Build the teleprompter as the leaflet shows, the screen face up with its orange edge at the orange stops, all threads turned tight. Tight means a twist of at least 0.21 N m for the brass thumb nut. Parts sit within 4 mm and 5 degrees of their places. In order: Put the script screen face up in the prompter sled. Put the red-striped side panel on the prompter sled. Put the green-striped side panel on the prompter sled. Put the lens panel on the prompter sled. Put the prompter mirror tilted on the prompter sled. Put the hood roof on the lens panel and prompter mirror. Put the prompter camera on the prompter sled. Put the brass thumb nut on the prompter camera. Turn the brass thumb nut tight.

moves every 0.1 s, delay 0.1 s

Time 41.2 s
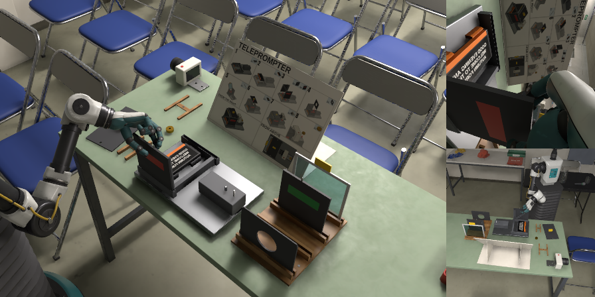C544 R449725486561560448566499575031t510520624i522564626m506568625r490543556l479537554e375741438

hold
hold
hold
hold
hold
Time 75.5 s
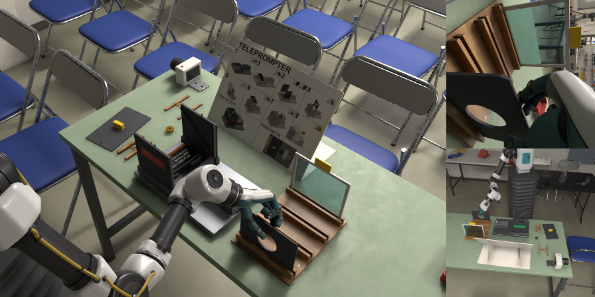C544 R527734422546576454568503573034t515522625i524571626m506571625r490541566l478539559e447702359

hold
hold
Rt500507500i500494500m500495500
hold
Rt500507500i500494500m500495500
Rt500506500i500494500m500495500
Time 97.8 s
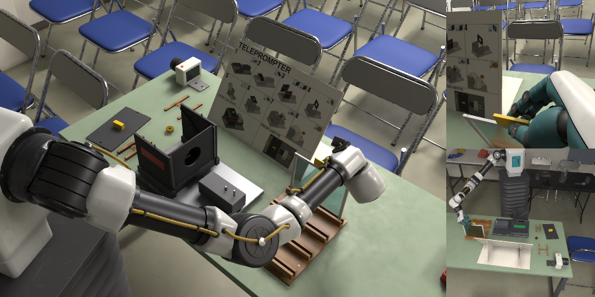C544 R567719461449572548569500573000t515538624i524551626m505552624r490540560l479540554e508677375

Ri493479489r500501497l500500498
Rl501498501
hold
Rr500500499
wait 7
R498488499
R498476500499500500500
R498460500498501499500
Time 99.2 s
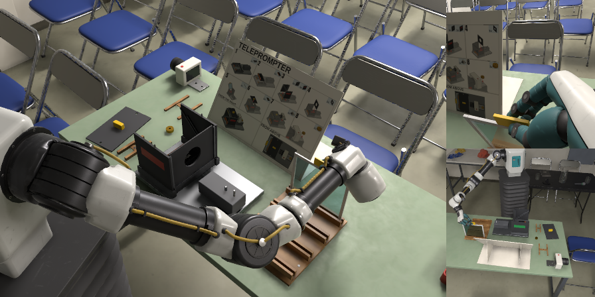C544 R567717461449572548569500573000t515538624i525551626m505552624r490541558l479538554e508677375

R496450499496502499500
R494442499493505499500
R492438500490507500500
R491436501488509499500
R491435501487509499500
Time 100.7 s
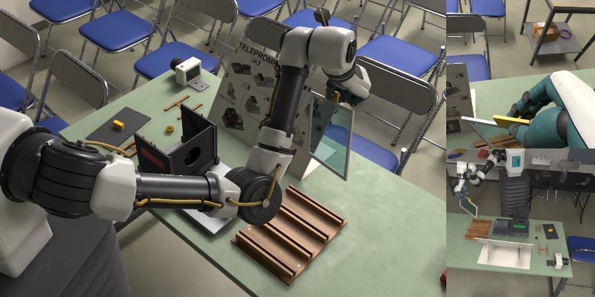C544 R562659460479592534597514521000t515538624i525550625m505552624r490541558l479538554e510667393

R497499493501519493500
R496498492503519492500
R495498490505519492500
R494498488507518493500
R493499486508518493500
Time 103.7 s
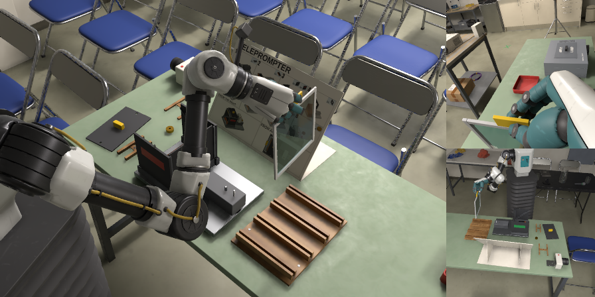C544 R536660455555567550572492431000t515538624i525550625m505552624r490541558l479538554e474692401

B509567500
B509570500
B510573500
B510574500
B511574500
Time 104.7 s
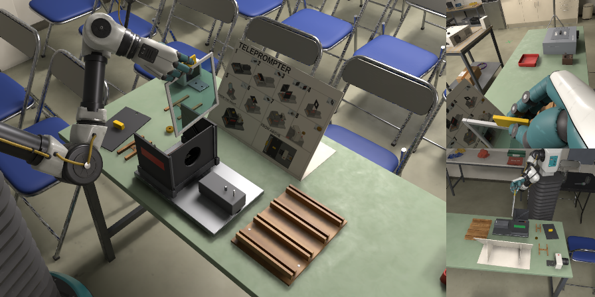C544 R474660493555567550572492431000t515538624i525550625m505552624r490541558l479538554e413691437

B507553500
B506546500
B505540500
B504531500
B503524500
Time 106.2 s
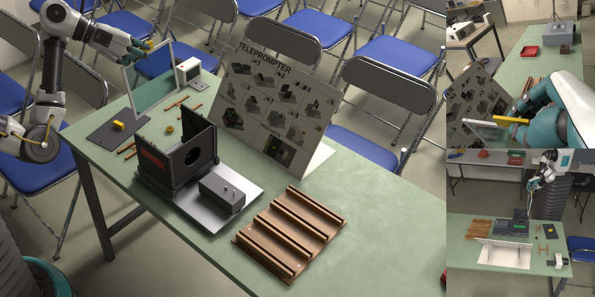C544 R448660508555566551572493431000t515538624i525550625m505552624r490541558l479538554e384691454

hold
hold
hold
R498504500501501500500
R500511500502502500500
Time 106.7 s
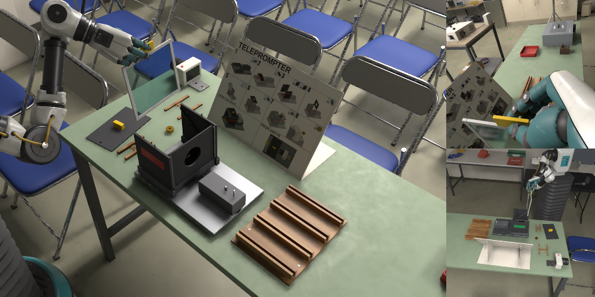C544 R448660508555566551572493431000t515538624i525550625m505552624r490541558l479538554e384691454

R501519500503504500500
R502520500503504499500
R501517500503504499500
R500510499
hold
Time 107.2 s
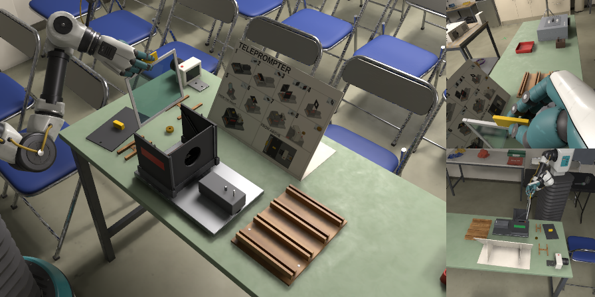C544 R450668508558564550568496427000t515538624i525550625m505552624r490541558l479538554e381695451

hold
hold
R498498500
hold
hold
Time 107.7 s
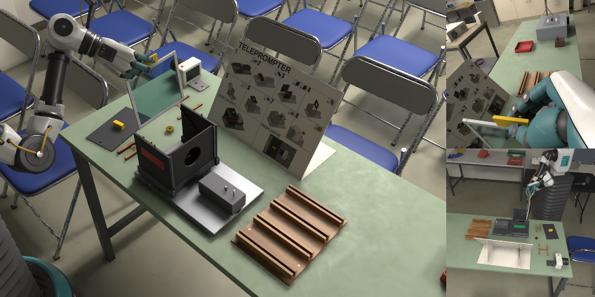C544 R450669508558564550568496427000t515538624i525550625m505552624r490541558l479538554e381695450

R499504500501500500500
R499510500
R499513499501500500500
R498512499
R497507498
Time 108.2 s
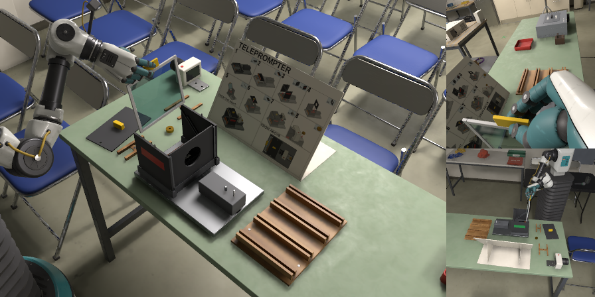C544 R450674508558563551568497427000t515538624i525550625m505552624r490541558l479538554e380696448

R496503497
R496500497
R497499498
R497501499
R498502499
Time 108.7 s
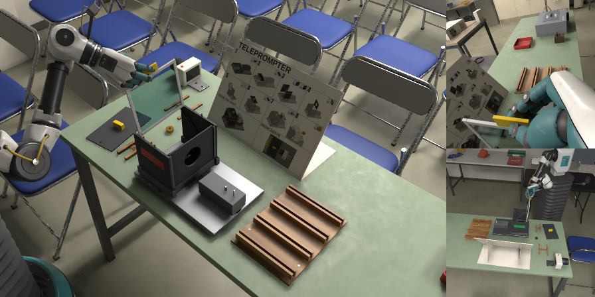C544 R449676507558563551568497427000t515538624i525550625m505552624r490541558l479538554e379698445

R498504499
R500504500
R503505505497500502500
R505505511494500503500
R497505517491501498500
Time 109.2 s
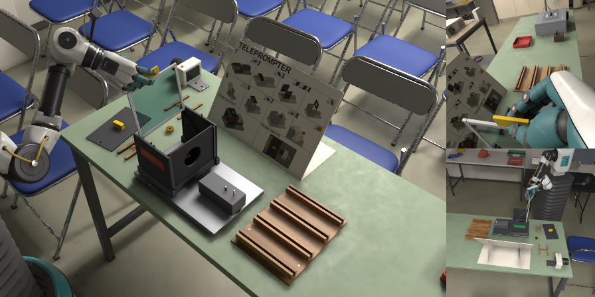C544 R450679508557565550568496427000t515538624i525550625m505552624r490541558l479538554e378698444

R487505520489501492500
R478506522487501487500
R475506521487500486500
R475508520487500485500
R476510519487500485500
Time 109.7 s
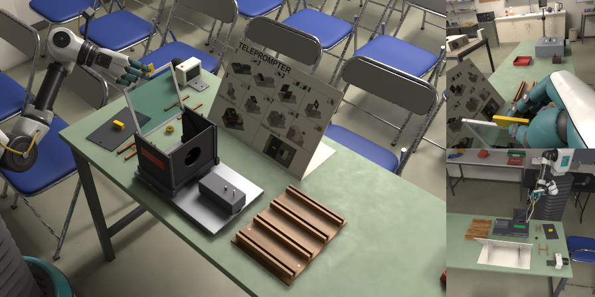C544 R444682517567565536565473429000t515538624i525550625m505552624r490541558l479538554e364703459

R477512519487500485500
R478514519487500486500
R478516519487499486500
R480517517488499486500
R486517511491499489500
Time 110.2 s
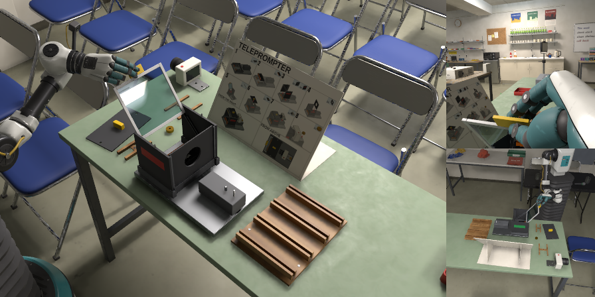C544 R434689526581554523555444438000t515538624i525550625m505552624r490541558l479538554e349707464

R493515504494499492500
R501512497497500496500
R505510493
R507508492500500500500
R505506494
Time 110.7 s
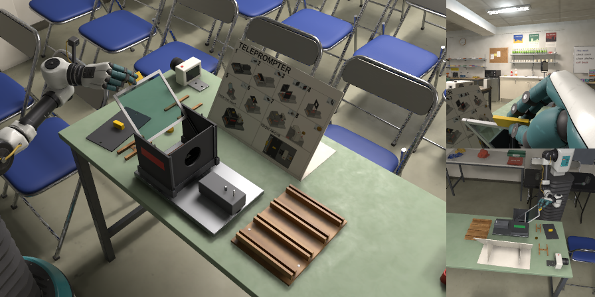C544 R433696526586548519549434443000t515538624i525550625m505552624r490541558l479538554e346709462

R502503496
hold
hold
hold
R503504496
R508512491
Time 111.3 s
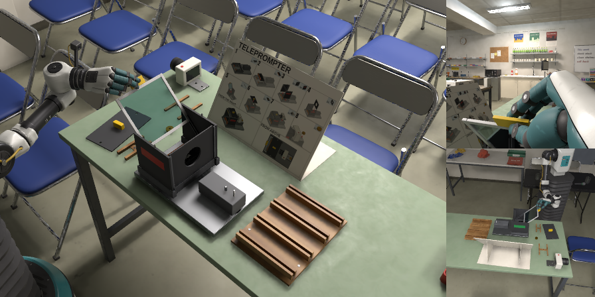C544 R435698525586548519550434443000t515538624i525550625m505552624r490541558l479538554e348709460

R514521485499500499500
R517525482
R518527481499500499500
R518527482499500500500
R515523484
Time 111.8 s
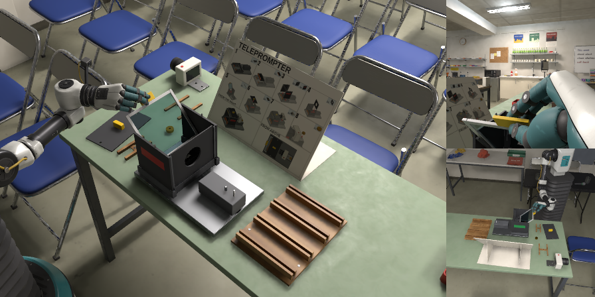C544 R442710518586547519549433444000t515538624i525550625m505552624r490541558l479538554e352710453

R512517488499501500500
R508512491
R505507494
R502503496
R500500498
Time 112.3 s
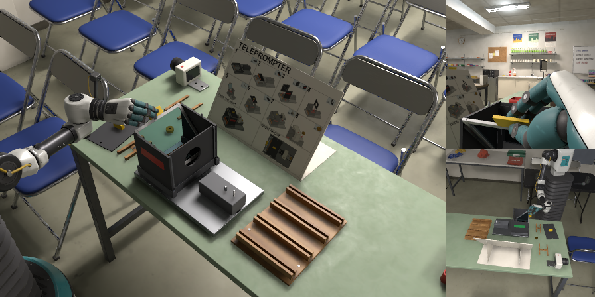C544 R448717513586548517548432444000t515538624i525550625m505552624r490541558l479538554e355709449

hold
hold
Rt505534483i494483492m500488493
Rt497496499i501507502m501508500
Rt496485499
Rt498485498i500508501m503508499
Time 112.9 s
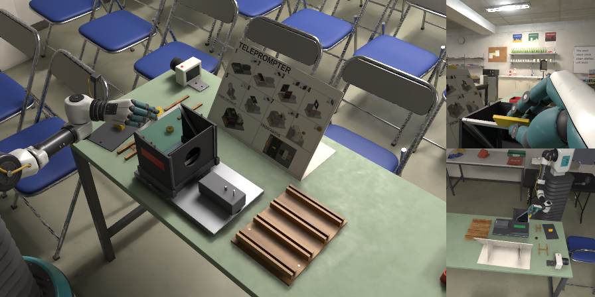C544 R448717513586548517549432444003t514536623i525553626m504555624r490541558l479538554e356709449

Rt498483498i500508501m502508499
Rt499494501i499508501m500509501
Rt499501502i498508500m498507502
Rt500505502i497508500
Rt500505501i498508500
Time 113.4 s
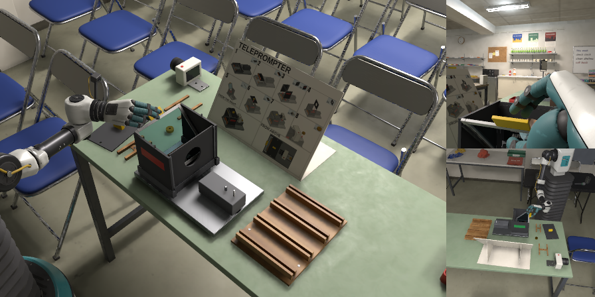C544 R448717512586548517548432444030t511522624i523565627m505568625r490541558l479538554e356709449

Ri499504499
hold
Ri499499498
Ri499498499
hold
R495495501t504494500i503505500m502506500r500499508l500501503
R487488503i503506500
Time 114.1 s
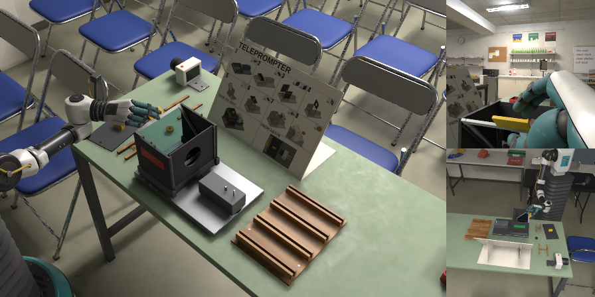C544 R448717512586548517549432444028t511526624i521569626m505568625r490541558l479538554e356709449

R478482506499497500500l500500503
R472478509498493502500l500500502
R473481512496488505500
R480487513495484507500
R486494512494482508500l500501501
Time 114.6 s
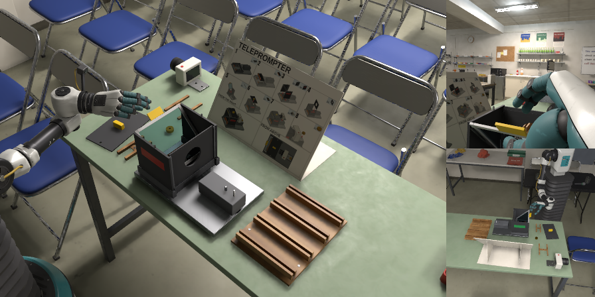C544 R439711516583551523555433450040t515520624i524575626m506574625r490540566l479538558e350711447

R489497512493481509500
R490497513493481509500
R489497513494481509500
R489497513494482509500
R489497513494481509500
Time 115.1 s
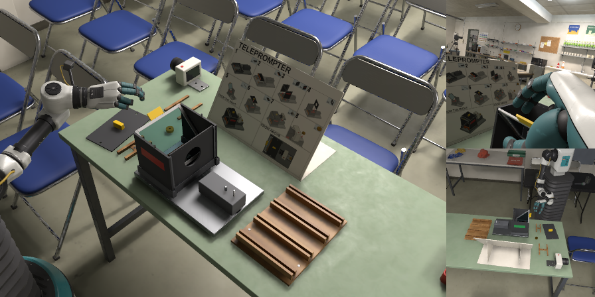C544 R433710523565565539575439477040t515520624i524575626m506574625r490540566l479539559e348712440

R490497514493481509500
R490497514494481509500
R490497514494482509500
R490497514494481509500
R490498514493481509500
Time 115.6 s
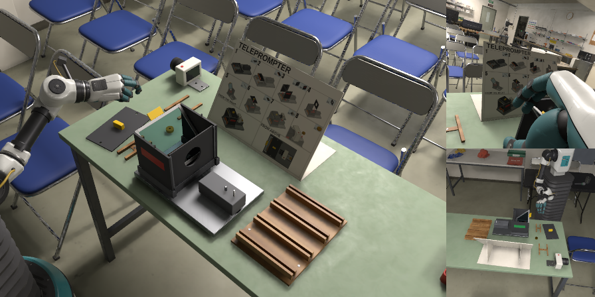C544 R427710530541577549586450507040t515520624i524575626m506574625r490540566l479539559e351712437

R490499514493481509500
R489503515493482510500
R490509515493482510500
R490516515494481510500
R490523514494481509500
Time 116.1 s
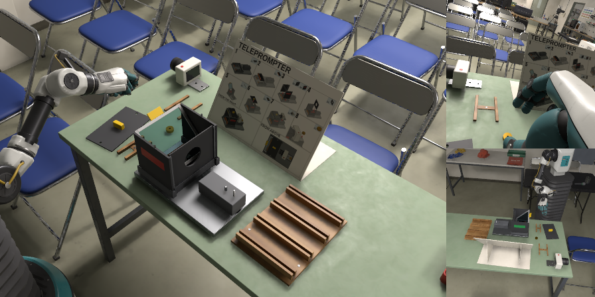C544 R422712536513587548586466538040t515520624i524575626m506574625r490540566l479539559e359709438

R490528515494481509500
R490534515494482509500
R490539516493482510500
R491541516493482510500
R490541516494482509500
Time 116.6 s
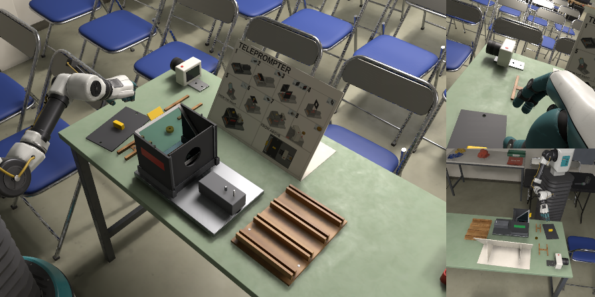C544 R417727543486591538574484566040t515520624i524575626m506574625r490540566l479539559e365706442

R491538514495483508500
R492530511496486507500
R494520508497490505500
R496510504498495502500
hold
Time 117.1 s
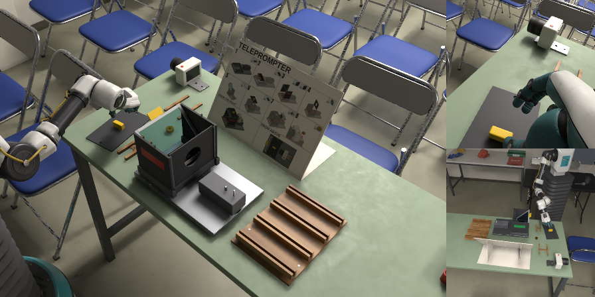C544 R413743549466591524556499583040t515520624i524575626m506574625r490540566l479539559e368703452

R498499500500500500500
hold
hold
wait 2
R500499499
hold
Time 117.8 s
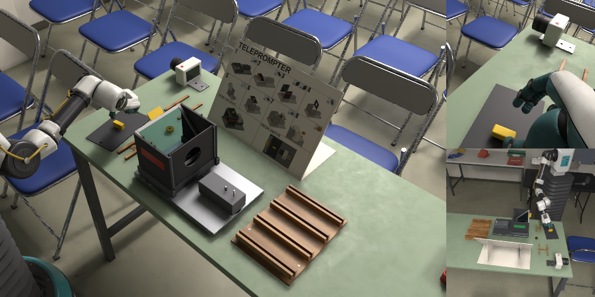C544 R412745549465591523554500584040t515520624i524575626m506574625r490540566l479539559e368703453

hold
hold
R497507501
R495517503
R493527504
R493529504
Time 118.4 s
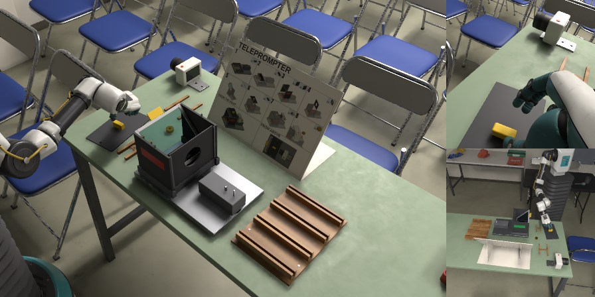C544 R412748550465591523554500584040t515520624i524575626m506574625r490540566l479539559e367703454

R493527503499500500500
R495519502
R497509501
hold
hold
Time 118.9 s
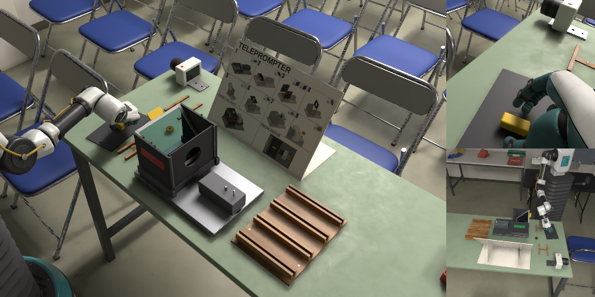C544 R410759551464591522554501584040t515520624i524575626m506574625r490540566l479539559e364704458

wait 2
Rt500505500i500494500m500495500
hold
Rt500505500i500494500m500495500
Rt500504500i500494500m500495500
Rt500504500i500494500m500495500
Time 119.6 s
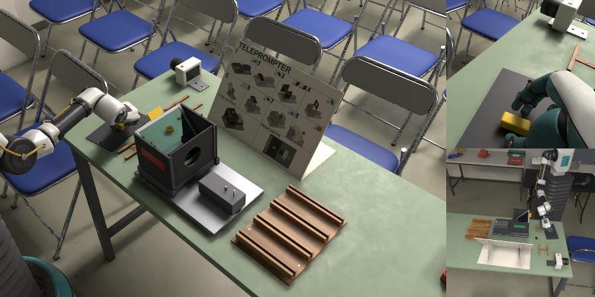C544 R410759551465591523554500584030t515524624i524569626m506570625r490540566l479539559e364704458

Rt500504500i500494500m500495500
Rt500504500i500494500m500495500
Rt500504500i500494500m500495500
Rt500504500i500493500m500495500
Rt500505500i500499499m500495500
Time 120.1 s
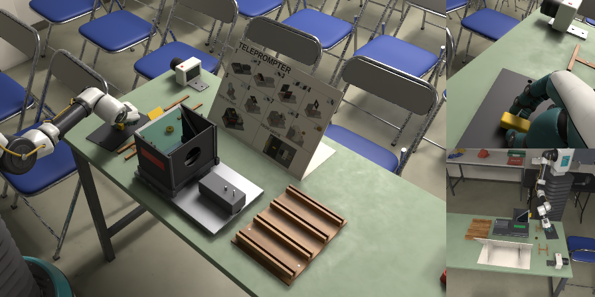C544 R410759551465591523554500584016t515530624i524560626m506562625r490540566l479539559e364704458

Rt499500500m500495500
Rt500503499i499496499m500499500
Rt501517494i498488497m499493496r500501499l500500499
Rt504532487i496482494m499487493r500500497l501500497
Rt505541479i495478490m499482489
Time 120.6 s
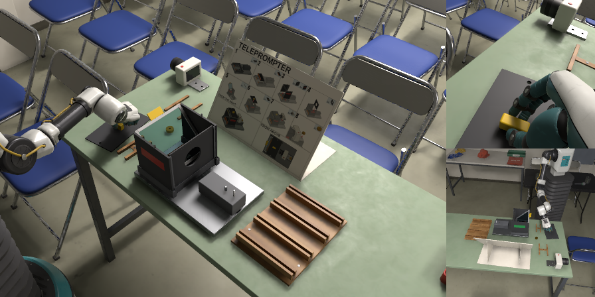C544 R410759551465591523554500584012t515531625i524557626m506558625r490540565l479539559e364704458

Rt505540480m499483490r500500497l501501497
Ri496478490r500500497l501500498
Rl500500498
Rr500500497l500500498
hold
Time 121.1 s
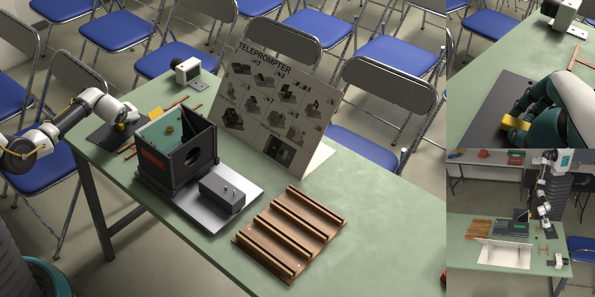C544 R410759551465591523554500584010t514532624i522557626m500556624r491540561l479539555e364704458

Rm505483491l501499500
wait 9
R499490500
R499479499500501500500
R503464497
R507454494500502500500
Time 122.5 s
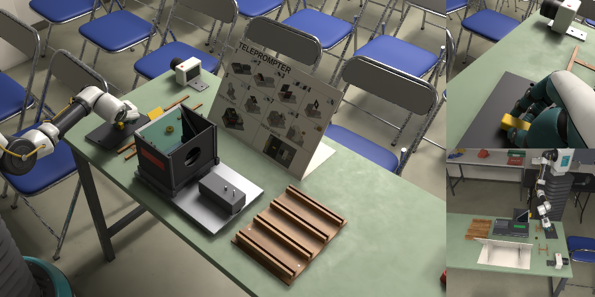C544 R410756551465591523555500584010t514532624i521557626m501556624r491540559l479539554e364704457

R513448490500503500500
R517446486501504500500
R519446484501504500500
R519446484501504500500
R518446485500504501500
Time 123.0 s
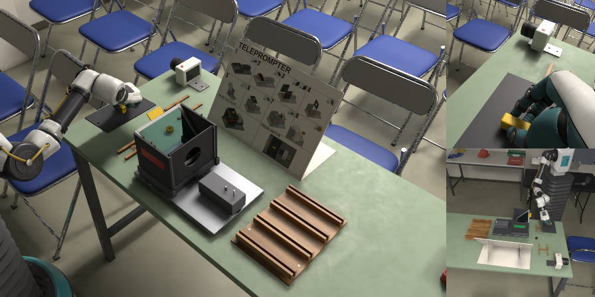C544 R417734546466591525559499581010t515532624i521558626m501556624r491540559l479539554e372701449

R518446485500504500500
R518446485500503500500
R518447484500503500500
R517452486500503500500
R514459488501503500500
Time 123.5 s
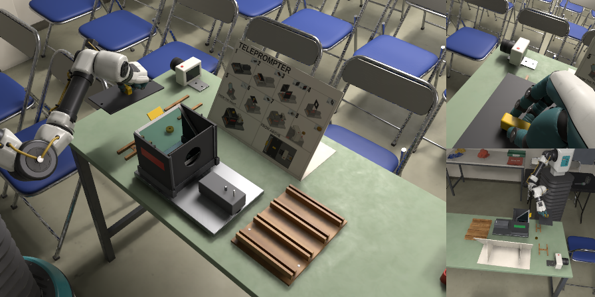C544 R426709539468591528564499577009t515532624i521558626m501556624r491540559l479539554e386691440

R509470492
R505480495500502500500
R501490498
R500495499
hold
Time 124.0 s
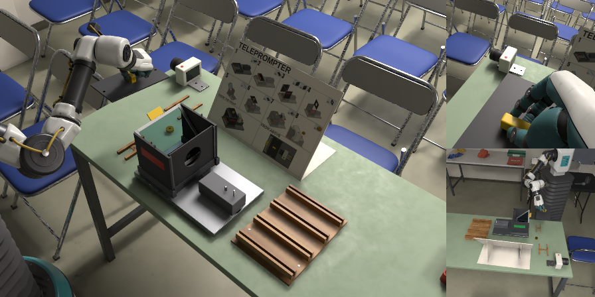C544 R431697535469590529567499574009t515532624i521558626m501556624r491540559l479539554e393684437

hold
hold
B499499500
B498494500
B496487500
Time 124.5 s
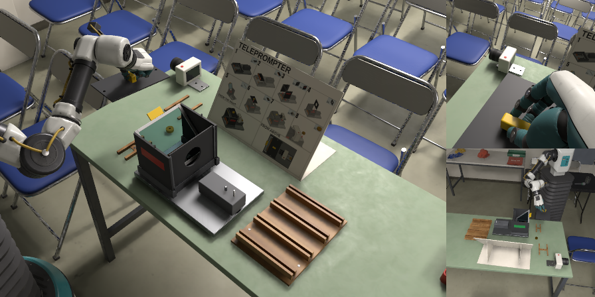C544 R431697535469590529567499574009t515532624i521558626m501556624r491540559l479539554e393684436

B493480501
B490474501
B488468501
B487464501
B486462501
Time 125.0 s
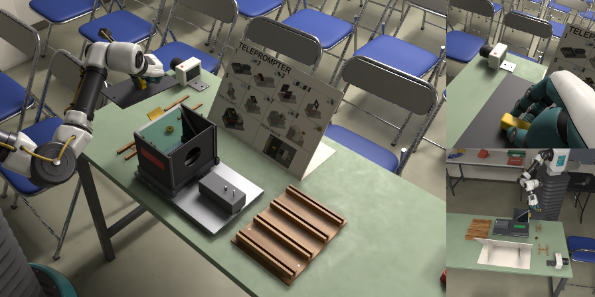C544 R441697526469590529567499574009t515532624i521558626m501556624r491540559l479539554e402683428

B486460501
B485458501
B486459501
B486462501
B487465501
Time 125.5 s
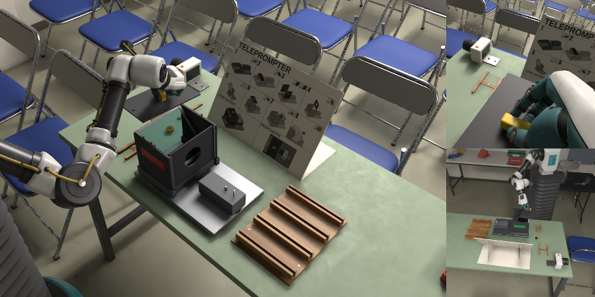C544 R456697512469590529566499575009t515532624i521558626m501556624r491540559l479539554e418684414

B489470501
B491475500
B493481500
B496488500
B498494500
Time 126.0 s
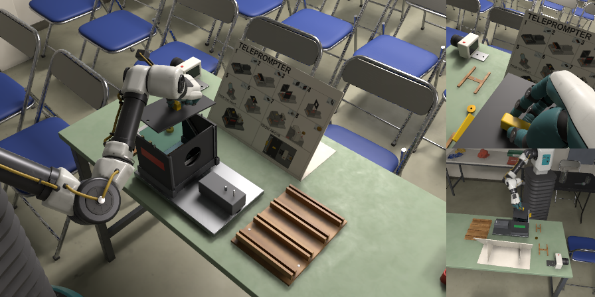C544 R467697502468590529566499575009t515532624i521558626m501556624r491540559l479539554e429684404

hold
hold
hold
hold
hold
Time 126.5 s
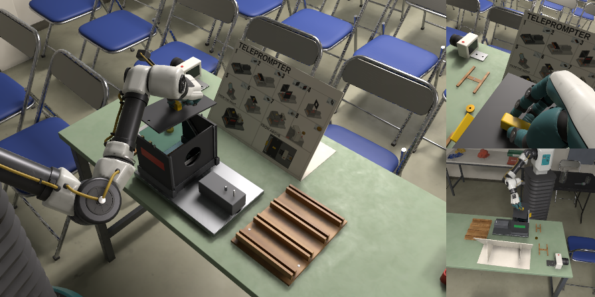C544 R467697502469590529566499575009t515532624i521558626m501556624r491540559l479539554e431684403

R500504496501499500500
R501511493503497500500
R502518489504496500500
R503519487505495499500
R502516489504496499500
